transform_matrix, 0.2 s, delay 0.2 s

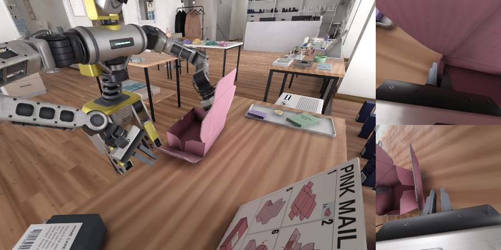R 392 -214 834, 54 39 -74, 2 -89 -45, 12. L 484 164 824, 49 2 -87, 3 -100 0, 8. Base. Camera 726 -516 1231, -45 72 -52, 86 51 -3
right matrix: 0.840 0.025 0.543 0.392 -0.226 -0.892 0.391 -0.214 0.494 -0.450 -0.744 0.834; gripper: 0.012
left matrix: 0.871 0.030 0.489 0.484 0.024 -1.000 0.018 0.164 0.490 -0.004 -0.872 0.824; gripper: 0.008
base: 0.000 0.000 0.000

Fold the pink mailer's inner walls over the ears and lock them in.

right matrix: 0.837 0.029 0.547 0.384 -0.249 -0.869 0.427 -0.176 0.488 -0.493 -0.720 0.811
left matrix: 0.872 0.030 0.489 0.484 0.025 -1.000 0.017 0.164 0.489 -0.003 -0.872 0.824; gripper: 0.005
